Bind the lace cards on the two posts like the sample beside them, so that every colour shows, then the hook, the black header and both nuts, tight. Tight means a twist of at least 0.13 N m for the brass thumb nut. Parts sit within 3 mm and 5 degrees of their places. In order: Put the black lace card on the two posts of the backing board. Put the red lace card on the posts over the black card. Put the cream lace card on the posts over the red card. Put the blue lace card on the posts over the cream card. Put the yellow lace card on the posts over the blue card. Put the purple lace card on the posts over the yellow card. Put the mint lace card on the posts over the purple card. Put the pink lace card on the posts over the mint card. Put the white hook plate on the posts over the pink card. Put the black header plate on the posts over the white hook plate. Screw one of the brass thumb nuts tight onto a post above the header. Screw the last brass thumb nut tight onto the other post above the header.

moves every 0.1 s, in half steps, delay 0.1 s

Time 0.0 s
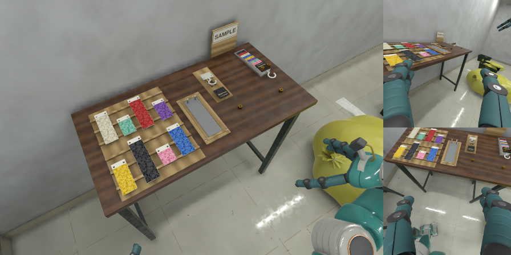C556 R578636315452573550570496572126t500425646i512574647m488574647e652643317 L476673262535507594593488466126t500575645i512426647m488426647e474724160

hold
R501494498e505494494 L500492500e494488491
R503478500502500501500e515480483 L500476500502500501500e487462478
R504462498e519462477 L501458498e484440471
R502450497e518450479 L501448498e485430474
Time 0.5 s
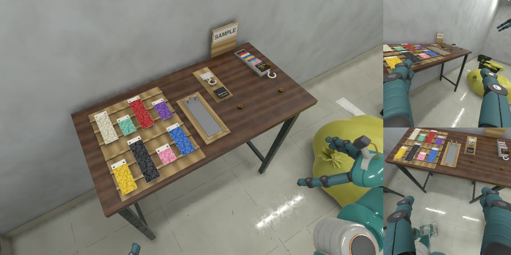C556 R578631314452572550570496572126t500425646i512574647m488574647e654638314 L476667262535506594593489466126t500575645i512426647m488426647e471716156

R501450498499500502500e517446480 L500448500e488430479
R500454500e520450480 L500456500500500500500e495434479
R499464502500500500500e522452477 L498466499e505440479
R496478502e529456471 L497482500498500499500e515450479
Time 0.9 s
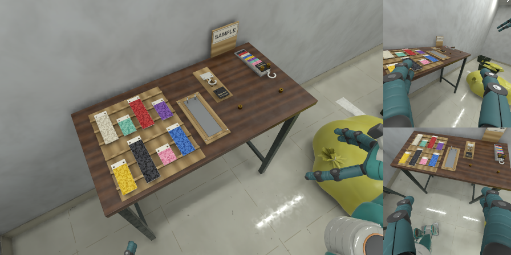C556 R578621314452572550570497572126t500425646i512574647m488574647e658627310 L476657262535506593593490466126t500575645i512426647m488426647e469702152

R496494502500500497500e521474475 L497502500e512472484
R496504502e508492489 Le504492491
hold
hold
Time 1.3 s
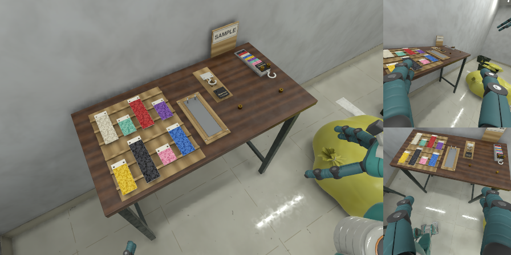C556 R578620315453573550570496572126t500425646i512574647m488574647e661623306 L475658262535507593593489466126t500575645i512426647m488426647e471698149

hold
R501498498 L491490498493492500500t500494500i500506500m500506500
L481480496484484501500t500488500i500512500m500512500
L469468495474476501500t500488500i500512500m500512500
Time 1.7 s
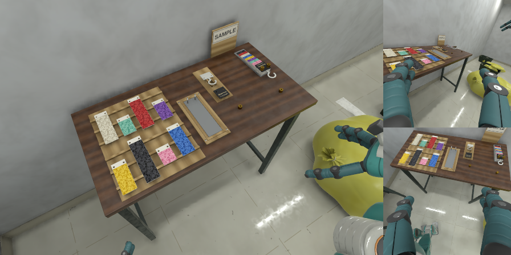C556 R578620315453573550570496572126t500425646i512574647m488574647e661623306 L473656261530512595595487472119t500569646i512432647m488432647e468694148

L456458492470468500500t500490500i500509500m500509500
L441448489469464502500t500500501i500501501m500501501e441406499
L431446486469462502500t500490502i500509501m500509501e446402510
L423452486470462500500t500501499i500502499m500502499
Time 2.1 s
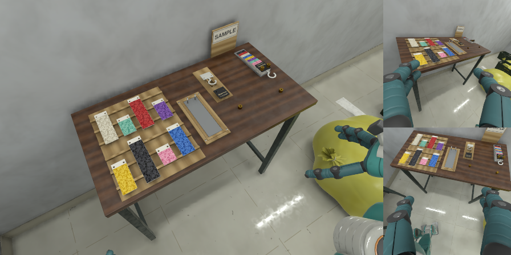C556 R578620315453573550570496572126t500425646i512574647m488574647e661623306 L463647260508531595599485496106t500562647i512439647m488439647e458680147

L418464487470462500500t500499499
L413482486472460501500t500499500i500501500m500501500
L416500485470460503500t500484501i500512501m500512501
L440524491470460503500t500500499i500499500m500499500
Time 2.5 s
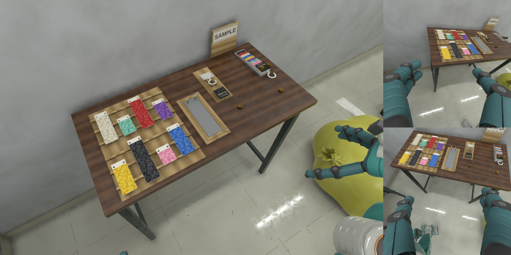C556 R578620315453573550570496572126t500425646i512574647m488574647e661623306 L442642257478553582594490532092t500555647i512446647m488446647e449657150

L465540497475462504500
L486540499479468505500
L497530500485476504500
L502516501
